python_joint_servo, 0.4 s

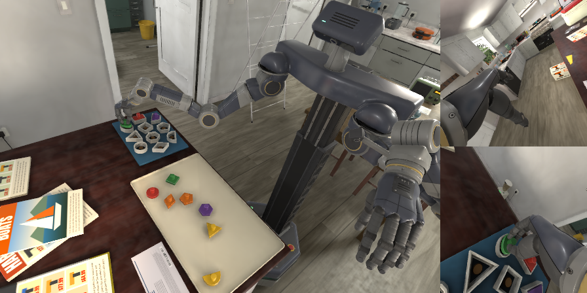R joints 34 56 9 51 -20 -71 20, 560 -619 66, 0 0 -100, 48 -88 0, 8, tips 15 35 124, 24 58 125, 6 58 125, -10 43 56, -22 42 51. L joints 75 93 -45 109 59 -90 43, 489 381 410, 40 15 -91, -85 -31 -42, 96, tips 15 12 123, 21 -106 124, 4 -106 125, -13 -107 122, -28 -104 102. Torso joints 657. Base. Camera 880 356 821, -53 -52 -67, -77 63 12
right.servo_j([0.594, 0.971, 0.154, 0.892, -0.345, -1.243, 0.355])
right.gripper.move(0.008)
right.move_thumb(0.015, 0.035, 0.124)
right.move_index(0.024, 0.058, 0.125)
right.move_middle(0.006, 0.058, 0.125)
right.move_ring(-0.010, 0.043, 0.056)
right.move_little(-0.022, 0.042, 0.051)
left.servo_j([1.303, 1.630, -0.785, 1.897, 1.037, -1.574, 0.746])
left.gripper.move(0.096)
left.move_thumb(0.015, 0.012, 0.123)
left.move_index(0.021, -0.106, 0.124)
left.move_middle(0.004, -0.106, 0.125)
left.move_ring(-0.013, -0.107, 0.122)
left.move_little(-0.028, -0.104, 0.102)
torso.move(0.657)
base.move(0.000, 0.000, 0.000)

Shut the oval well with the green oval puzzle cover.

right.servo_j([0.598, 0.957, 0.155, 0.900, -0.331, -1.233, 0.332])
right.gripper.move(0.000)
right.move_thumb(0.015, 0.048, 0.120)
right.move_index(0.023, 0.052, 0.123)
right.move_middle(0.005, 0.049, 0.121)
right.move_little(-0.021, 0.041, 0.051)
